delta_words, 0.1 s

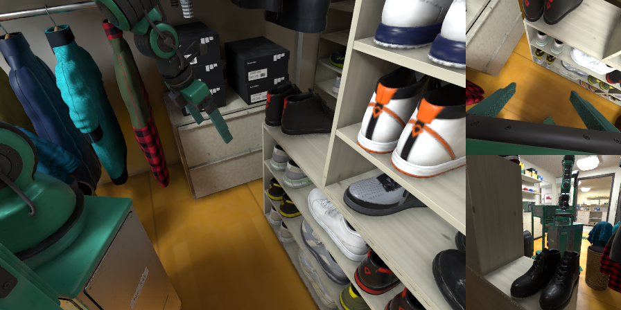R -91 376 601, 27 94 22, 63 0 -78, 128. Camera 1166, -6 62 78, 100 9 0

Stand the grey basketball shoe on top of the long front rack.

R right 48 down 15 near 17 tipaway 3 cw 8 tipright 5
